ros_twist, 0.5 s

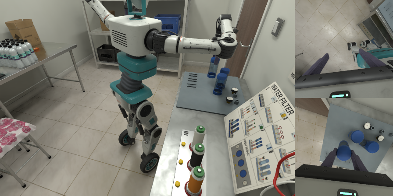R 486 -318 190, 0 0 -100, -73 -69 0, 57. L 223 298 377, 0 0 -100, 0 -100 0, 128. Base. Camera -504 -840 633, 48 65 -59, 79 -62 -3

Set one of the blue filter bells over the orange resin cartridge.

right_twist: {linear: {x: -0.199, y: -0.071, z: 0.071}, angular: {x: 0.02, y: 0.00, z: 0.65}}
right_gripper: {position: 0.047}
left_twist: {linear: {x: 0.000, y: 0.000, z: 0.000}, angular: {x: 0.00, y: 0.00, z: 0.00}}
left_gripper: {position: 0.128}
cmd_vel: {linear: {x: 0.000, y: 0.000}, angular: {z: 0.000}}
